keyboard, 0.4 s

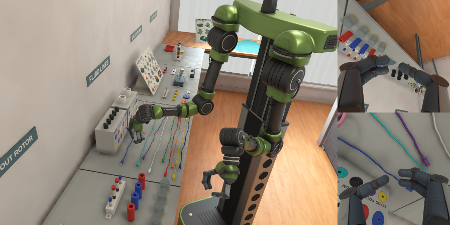R -134 978 1237, -9 99 -5, 65 2 -76, 17, tips 0 -18 130, 12 17 130, -12 16 131. L 213 807 723, -46 88 -12, 52 15 -84, 17, tips 0 18 129, 12 -16 130, -12 -16 130. Base. Camera 1895, 4 53 85, 100 -7 0

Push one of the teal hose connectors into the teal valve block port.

R> d21 f12 s78 q24 j1 x1
